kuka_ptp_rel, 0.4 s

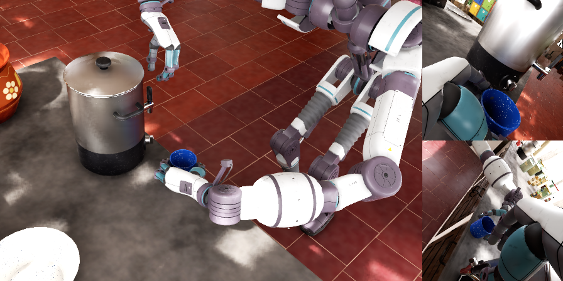R joints 124 61 -71 104 -71 70 130, 743 -237 244, 29 -2 -96, 6 100 0, 43, tips 21 27 153, 30 90 154, 6 89 154. L joints 94 27 -55 67 122 -67 -1, 823 -20 54, -62 -65 -44, -73 69 1, 71, tips 21 -13 153, 30 -103 155, 6 -105 155. Torso joints 290. Camera 1470 685 1021, -55 -51 -67, -73 68 7

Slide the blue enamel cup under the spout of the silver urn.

R: PTP_REL {A1 -0.09, A2 -0.02, A3 -0.03, A4 -0.10, A5 0.02, A6 -0.04, A7 -0.11}
R: GRIP(40.4)
R: SET_thumb({thumb_x 0.2, thumb_y 1.7, thumb_z -0.4})
R: SET_index({index_x -0.1, index_y -0.5, index_z 0.0})
L: PTP_REL {A1 -3.34, A2 7.68, A3 -3.05, A4 18.33, A5 -8.11, A6 20.11, A7 17.05}
L: GRIP(55.8)
L: SET_thumb({thumb_x -0.1, thumb_y -1.1, thumb_z -0.4})
L: SET_index({index_x 0.0, index_y 1.0, index_z 0.0})
L: SET_middle({middle_x 0.0, middle_y 1.1, middle_z 0.0})
